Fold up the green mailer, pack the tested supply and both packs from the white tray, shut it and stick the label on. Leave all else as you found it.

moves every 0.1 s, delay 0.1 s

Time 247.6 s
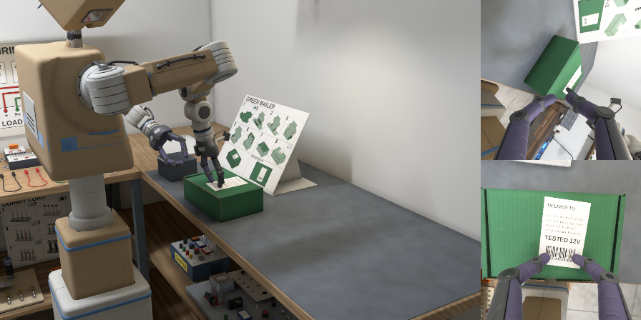C517 R477640642517598511554500416034t500475646i500525646e483542593 L448631677570551449562422507015t500516646i500484647e354577739

R499501498
hold
hold
hold
Rt500499501
L500499498
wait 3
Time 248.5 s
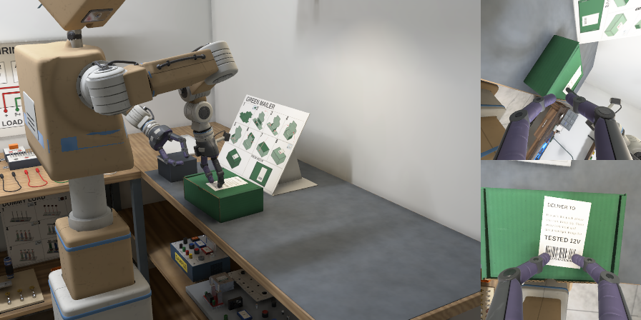C517 R477640642517598511554500416034t500475646i500525647e484542593 L448632677570551449562422507015t500516646i500484647e354577739

R500498499t500486500i500513500 L499498501t500507500i500493500
R500493498t500474499i500525499 L497497505500501500500
R502485495t500475499i500524499 L495495511500502500500
R505479491t500489500i500513500 L493493516500503500500
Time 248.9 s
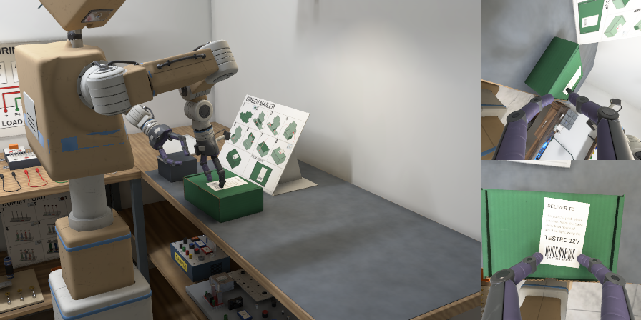C517 R477637642517598511555500416074t500453646i500544646e484540592 L447631680569551448562422506027t500522646i500479647e352575740

R511477483t500500501i500502500 L492492520500504500500
R518476475t500504500 L492491523500505500500
R523477468 L493492521500505500500
R526477463 L493493518500504500500
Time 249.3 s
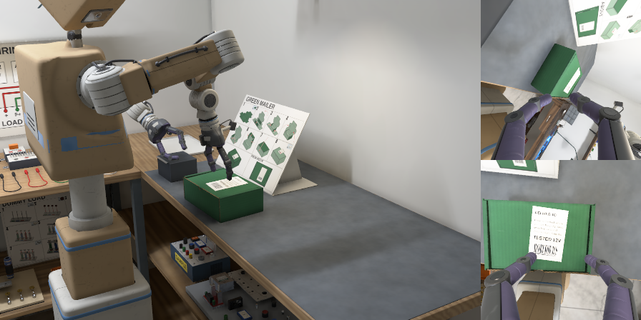C517 R485627632517598511555500416076t500454646i500546646e489532581 L444628689565551444562422502028t500523646i500478647e347569741

R527478462 L494494512
R527479462 L497496508500501500500
R524481466e505487462 L499498503
R521483470e502489468 L499498500
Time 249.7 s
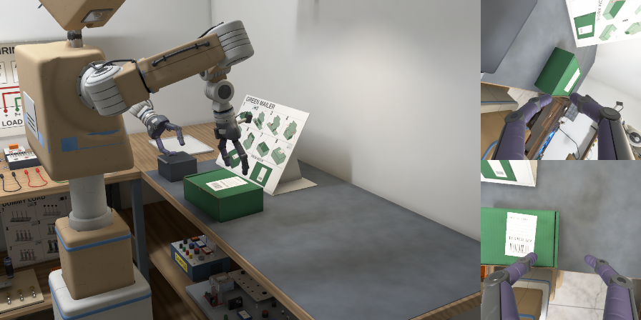C517 R496620619517598511555500416075t500454646i500546646e493528566 L442627694564551442562422501028t500523646i500478647e345567741

R515487478e500493478
R509492485
R503496493
hold
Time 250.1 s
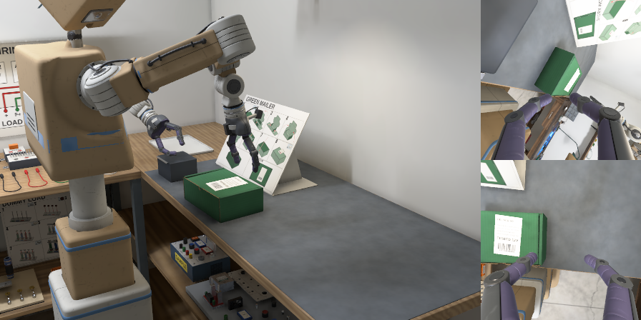C517 R502615610516598511555500416075t500454646i500546646e494524554 L442626694564551442563422501028t500523646i500478647e345567741

R500498499
hold
hold
hold
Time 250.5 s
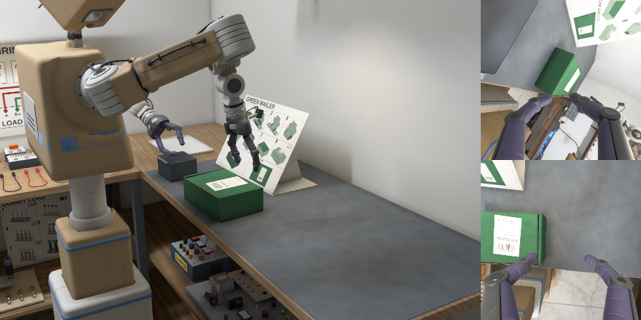C517 R502615611517598511555500416075t500454646i500546646e494524554 L442626694564551442563422501028t500523646i500478647e345567741

hold
hold
hold
hold
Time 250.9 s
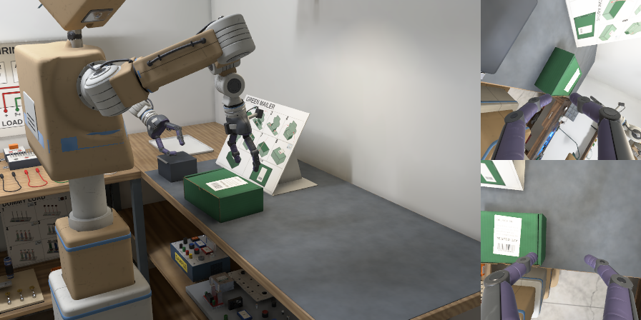C517 R502615611517598511555500416075t500454646i500546646e494524554 L442626694564551442563422501028t500523646i500478647e345567741

done
